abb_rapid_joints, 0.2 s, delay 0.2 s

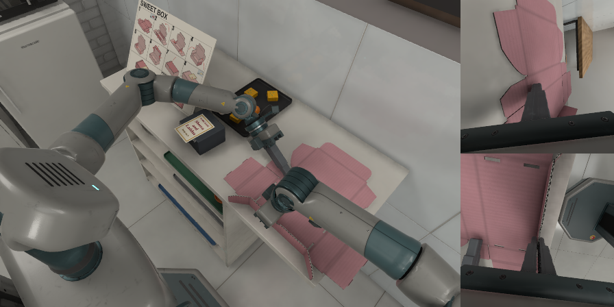R joints 98 38 -93 133 -89 72 5, 447 -75 40, 5 26 -96, -100 0 -5, 4. L joints 78 37 -85 99 -65 43 -135, 613 -25 18, -1 -82 -57, 0 -57 82, 0. Torso joints 563. Camera 128 -266 819, 41 43 -80, 72 -69 0
T_ROB_R: MoveAbsJ [98.0,38.3,-93.3,133.1,-88.6,72.2,5.0], vmax, fine, tool0;
T_ROB_R: g_MoveTo 4.3;
T_ROB_L: MoveAbsJ [77.6,36.5,-85.5,98.9,-65.0,42.9,-134.6], vmax, fine, tool0;
T_ROB_L: g_MoveTo 0.0;
Set_torso [562.8];

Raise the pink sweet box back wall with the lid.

T_ROB_R: MoveAbsJ [98.1,38.2,-92.8,130.8,-85.2,72.6,2.8], vmax, fine, tool0;
T_ROB_R: g_MoveTo 0.0;
T_ROB_L: MoveAbsJ [77.0,36.5,-85.5,98.4,-65.4,42.7,-135.1], vmax, fine, tool0;
